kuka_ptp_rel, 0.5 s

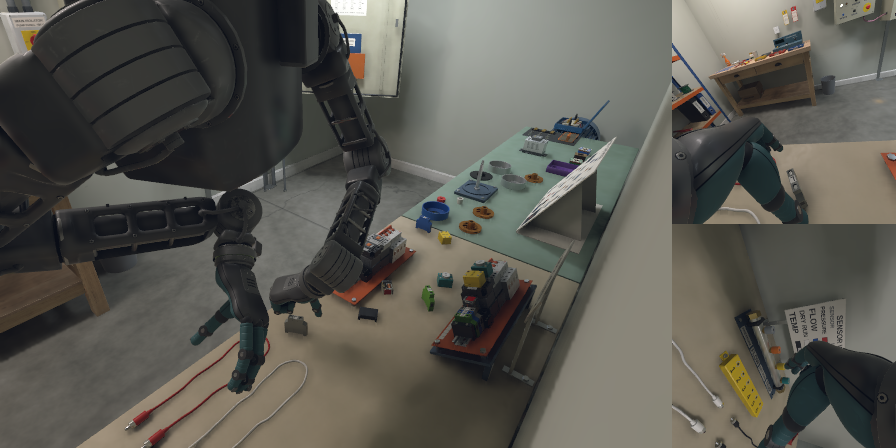R joints -60 12 -50 132 -85 -105 52, 34 -193 213, -34 -61 -72, 89 -45 -4, 96, tips 15 -12 123, 21 106 124, 4 106 125, -13 107 122. L joints 22 24 -94 108 59 -96 -83, 55 71 81, -1 26 -96, 100 2 0, 61, tips 15 6 124, 15 -96 127, 6 -43 74, -10 -40 66. Torso joints 598. Base. Camera 284 -536 687, -19 84 -51, 97 24 2

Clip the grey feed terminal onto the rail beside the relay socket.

L: PTP_REL {A1 -0.58, A2 -0.69, A3 -0.65, A4 -4.19, A5 -0.91, A6 2.43, A7 -2.58}
L: GRIP(50.9)
L: SET_thumb({thumb_x -0.1, thumb_y -8.5, thumb_z 0.2})
L: SET_index({index_x 0.3, index_y 10.1, index_z 0.3})
